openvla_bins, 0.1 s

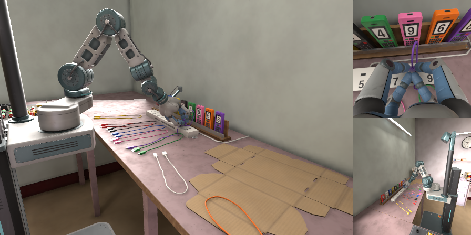R 30 19 1151, 57 62 55, -13 72 -68, 9, tips 0 -19 156, 20 0 156, 0 9 151, -9 0 152. Base. Camera 416, 1 -95 -30

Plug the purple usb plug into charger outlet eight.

128 128 128 128 128 128 0 128 128 128 128 128 128 128 128 128 128 128 128 128 128 128
